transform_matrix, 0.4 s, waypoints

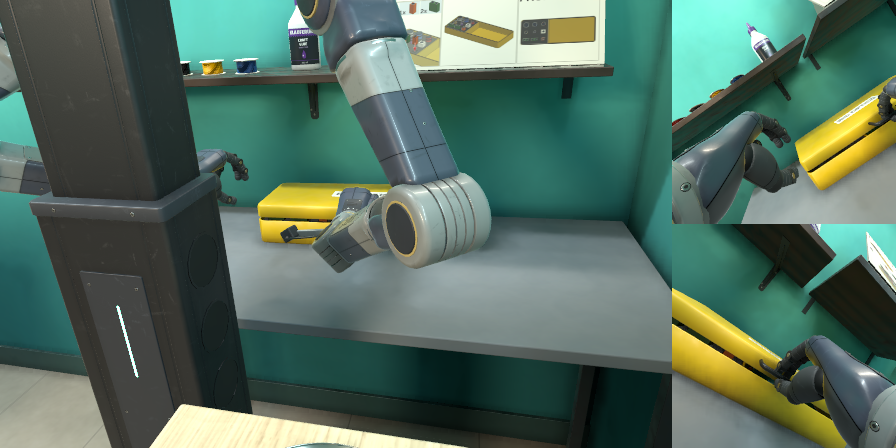R 380 -136 82, 77 3 -64, 64 2 77, 0, tips 15 40 124, 24 53 125, 6 54 125, -10 43 56, -22 42 51. L 298 94 172, 66 -16 -73, -73 9 -68, 39, tips 15 -20 124, 24 -74 126, 6 -74 125, -10 -40 66, -21 -39 59. Base. Camera -551 -370 480, 88 27 -39, 26 -96 -6
right matrix: -0.035 0.641 0.767 0.380 0.999 0.022 0.027 -0.136 0.000 0.767 -0.641 0.082; gripper: 0.000; thumb: 0.015 0.040 0.124; index: 0.024 0.053 0.125; middle: 0.006 0.054 0.125; ring: -0.010 0.043 0.056; little: -0.022 0.042 0.051
left matrix: -0.171 -0.729 0.663 0.298 -0.984 0.089 -0.156 0.094 0.055 -0.679 -0.732 0.172; gripper: 0.039; thumb: 0.015 -0.020 0.124; index: 0.024 -0.074 0.126; middle: 0.006 -0.074 0.125; ring: -0.010 -0.040 0.066; little: -0.021 -0.039 0.059
base: 0.000 0.000 0.000

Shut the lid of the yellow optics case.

right matrix: -0.035 0.642 0.766 0.379 0.999 0.025 0.025 -0.135 -0.004 0.766 -0.643 0.077; thumb: 0.017 0.057 0.117; index: 0.021 0.043 0.121; middle: 0.005 0.045 0.120; ring: -0.011 0.043 0.056
left index: 0.024 -0.073 0.126; middle: 0.006 -0.073 0.125
